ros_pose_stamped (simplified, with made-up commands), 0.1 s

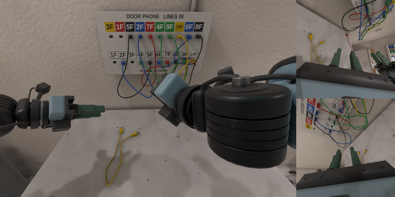R 527 -19 1047, 87 36 -35, 2 -72 -70, 28. L 544 168 975, 57 -74 -36, -33 -60 73, 28. Base. Head 2 31. Camera 241 3 1207, 86 3 -51, 3 -100 0
right_pose: {position: {x: 0.5273, y: -0.0186, z: 1.0467}, orientation: {x: -0.801, y: 0.181, z: -0.466, w: 0.330}}
right_gripper: {position: 0.0280}
left_pose: {position: {x: 0.5440, y: 0.1685, z: 0.9754}, orientation: {x: 0.824, y: -0.011, z: 0.352, w: 0.445}}
left_gripper: {position: 0.0280}
base: {forward: 0.0000, left: 0.0000, turn_left: 0.000}
head: {pan: 0.035, tilt: 0.540}

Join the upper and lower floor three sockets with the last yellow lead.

right_pose: {position: {x: 0.5276, y: -0.0185, z: 1.0469}, orientation: {x: -0.801, y: 0.181, z: -0.465, w: 0.330}}
left_pose: {position: {x: 0.5442, y: 0.1684, z: 0.9754}, orientation: {x: 0.824, y: -0.010, z: 0.351, w: 0.445}}
base: {forward: 0.0003, left: 0.0004, turn_left: 0.000}
